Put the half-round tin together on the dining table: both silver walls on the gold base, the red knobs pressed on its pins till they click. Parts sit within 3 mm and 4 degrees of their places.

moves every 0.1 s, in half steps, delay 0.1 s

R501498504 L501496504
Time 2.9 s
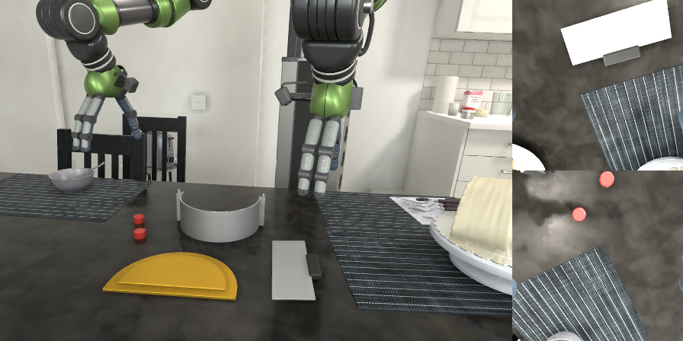C516 R423535421500600500459500409126t500425646i512574647m488574647e455449477 L527535371500600500541500591126t500575645i512426647m488426647e555444427

B502501506
B507502520
B514504539
B520505553
B522507560
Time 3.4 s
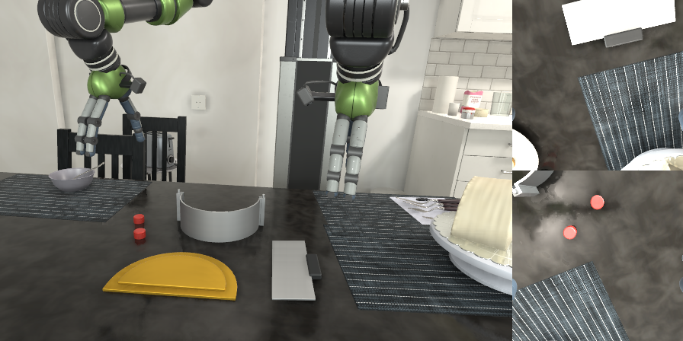C516 R433535406500600500468500405126t500425646i512574647m488574647e459448463 L542534366501600500532500595126t500575645i512426647m488426647e565443422

R505498496 L505502496 B521507558
B518505548
B511503531
hold
hold
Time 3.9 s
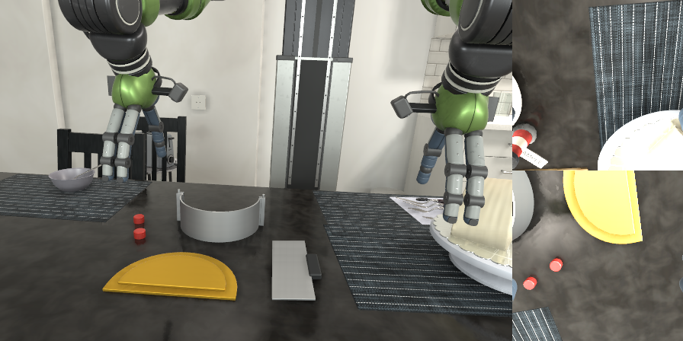C516 R453535381500600501482501402126t500425646i512574647m488574647e469449444 L566536357500600501518499598126t500575645i512426647m488426647e579444419

hold
hold
hold
hold
hold
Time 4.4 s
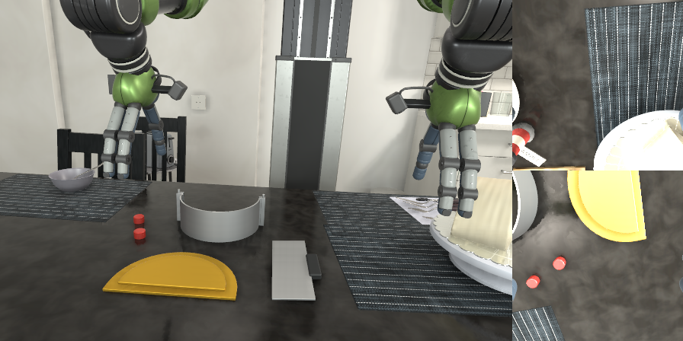C516 R452535383500600500482500402126t500425646i512574647m488574647e469449444 L565535359500600500518500598126t500575645i512426647m488426647e579444419

hold
hold
hold
hold
hold
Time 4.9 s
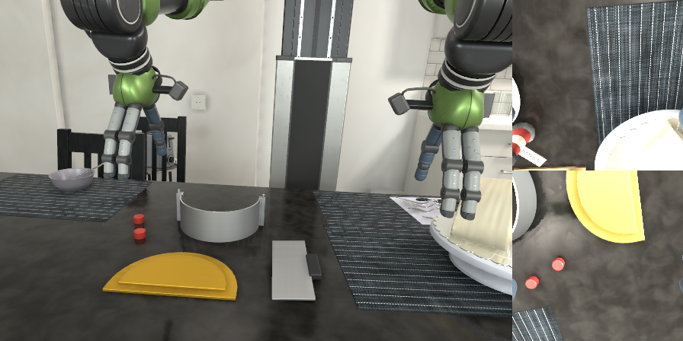C516 R452535383500600500482500402126t500425646i512574647m488574647e469449444 L565535359500600500518500598126t500575645i512426647m488426647e579444419

hold
R502502498497508508500t500506500i500494500m500494500 L495496495494488499500
R501506496492518517500t500512500i500488500m500488500 L486492488490476497500
R503510494488532530500t500511500i500489500m500489500 L475484479481456496500
R503510492483542539500t500511499i500490499m500490499 L466478474477442495500
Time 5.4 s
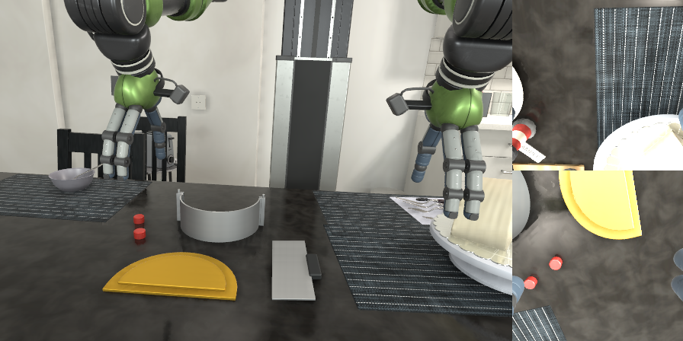C516 R452536382495600499476497403114t500434646i512565647m488565647e470450445 L564534357501600497510503599126t500575645i512426647m488426647e579444420

R505508491479554543500t500511500i500489500m500489500 L458470473477428497500
R509506495478560545500t500511500i500489500m500489500 L453464478480420499500
R514502500476566544500t500512500i500488500m500488500 L448458489486416504500
R519496508475568542500t500511500i500489500m500489500 L443454499491414507500
R524492515475572538500t500511500i500489500m500489500 L441448512497414510500
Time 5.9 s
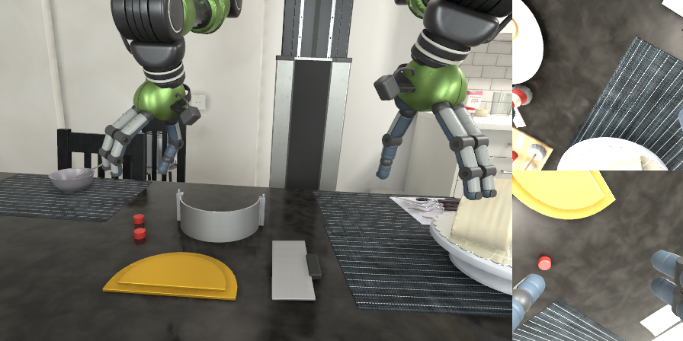C516 R453537380463593493445472421081t500450646i512548647m488548647e476456452 L555528352508599486460517590126t500575645i512426647m488426647e578450426

R529490524474572534500t500512500i500488500m500488500 L439444524504416514500
R536490531473574528500t500512500i500488500m500488500 L436440537510420517500
R543490539473576524500t500512500i500488500m500488500 L437440543517428518500
R550490544472578520500t500512500i500488500m500488500 L447448541517442518500
R557490549472580516500t500513500i500488500m500488500 L458460534514458514500
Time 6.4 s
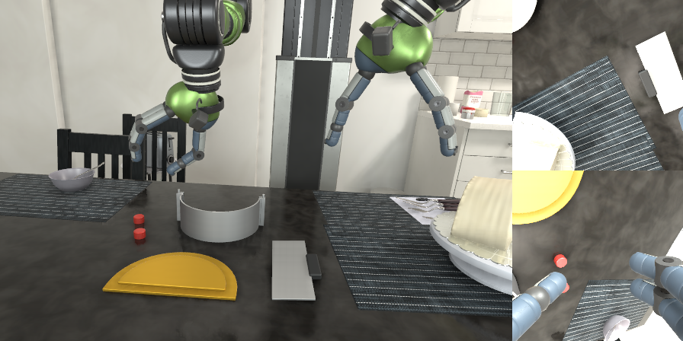C516 R459535385442581503424447464046t500468646i512531647m488531647e482463461 L542517357505600494416507554126t500575645i512426647m488426647e578456434

R563492552473580510500t500505499i500496499m500496499 L475476524509474509500
R570492555474580505500t500519493i500485496m500485496
R576494558476580501500t500503499i500497499m500497499
R585496559475580497500t500516494i500487496m500487496
R590498559477580491500t500495503i500501502m500501502
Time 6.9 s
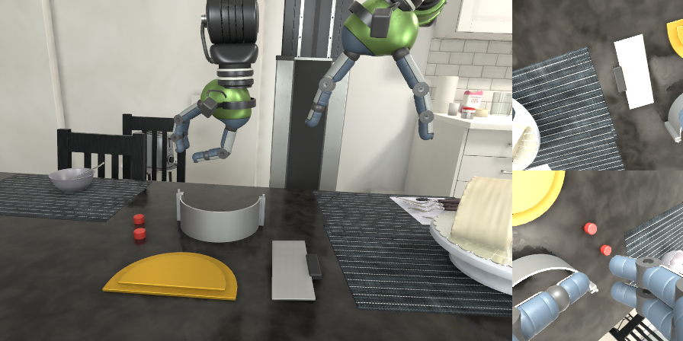C516 R473534396444580522422440519016t500484643i512518645m488518645e487468473 L538513361500600500409500541126t500575645i512426647m488426647e579459437

R594500558478580487500t500506498i500494499m500494499
R594502554482576484500t500492504i500505503m500505503
R589506549483570482500
R567518535488552485500
R543528523492532489500t500497501i500502500m500502500 L500498502
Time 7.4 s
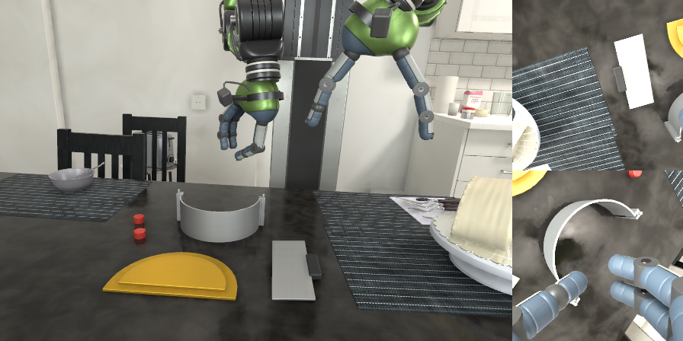C516 R492535407467588534441453565019t500482645i512518647m488518647e488472484 L538513361500600500409500541126t500575645i512426647m488426647e579458437

R520526512497516494500
hold
hold
hold
hold
hold
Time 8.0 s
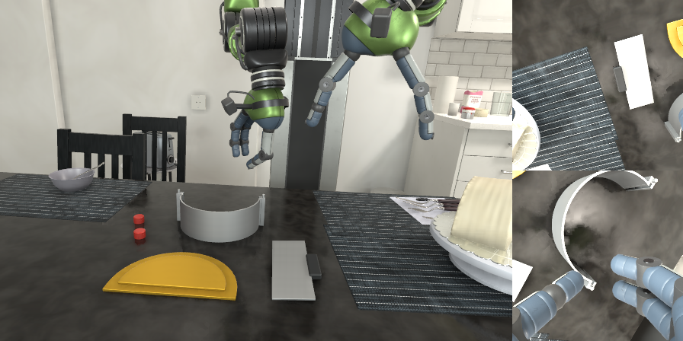C516 R496539409474590535446456572022t500480646i512519646m488519646e489473487 L538513361500600500409500541126t500575645i512426647m488426647e579458437

hold
R500498502 L501498504
R501498504 L501496504
hold
hold
R500498502 L501498504
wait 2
L500500502
R500508502e499508496 L500508502e499506496
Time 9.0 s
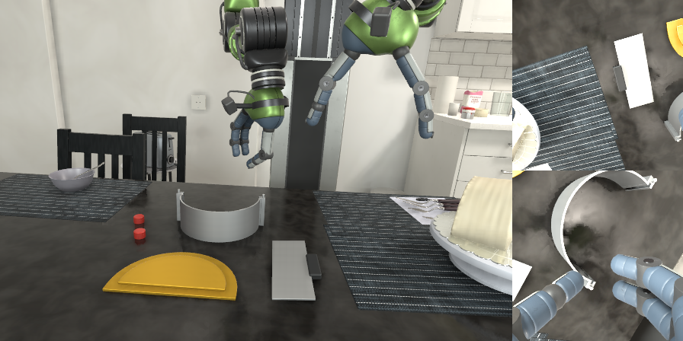C516 R496538409474590535446456572022t500480646i512519646m488519646e489473488 L538513361500600500409500541126t500575645i512426647m488426647e579459437

R500522502e499524496 L500522502e499520494
R500542502e499540496 L500540502e499538496
R500558502e501550496 L500558502e499548496
R500564502e501554496 L500564502e499552496
R500562502e499554496 L500562502e499552496
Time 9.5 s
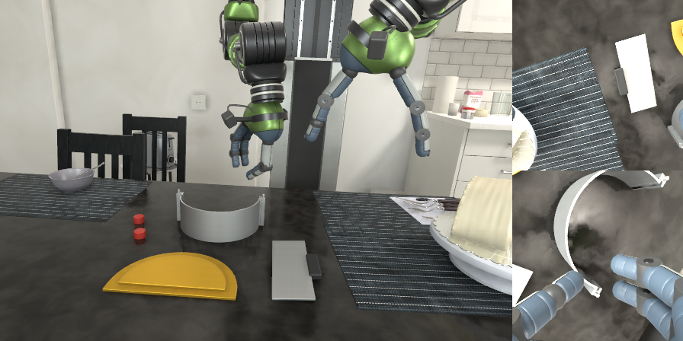C516 R496547409474590535446456572022t500480646i512519646m488519646e489480487 L538522361500600500409500541126t500575645i512426647m488426647e579466437

R500556502e499554496 L500556502e499552496
R500552502e500554498 L500550502e499552496
R500552502e500554498 L501550504e499552496
R500546502e500554498 L501546504e499552496
R500534502e500548498 L500534502e499546496
